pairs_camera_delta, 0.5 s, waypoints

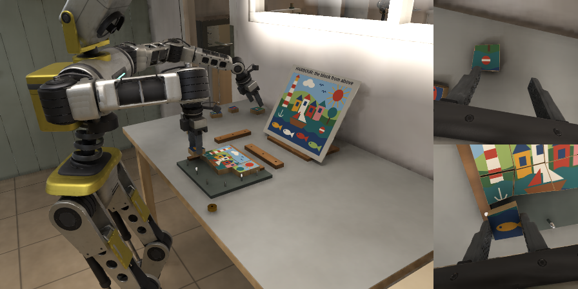R -73 12 1243, 5 91 42, 49 34 -80, 42. L 183 -202 1664, 45 68 58, 47 37 -80, 71. Base. Camera 601, -5 -91 -42

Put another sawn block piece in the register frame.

R: position x=+1 y=+0 z=+0 rotation rx=+0.0 ry=-0.2 rz=+0.0 grip=-2 | L: position x=+10 y=-22 z=+47 rotation rx=+0.2 ry=-5.2 rz=-5.7 | base forward=+0 left=+0 turn_left=+0.0
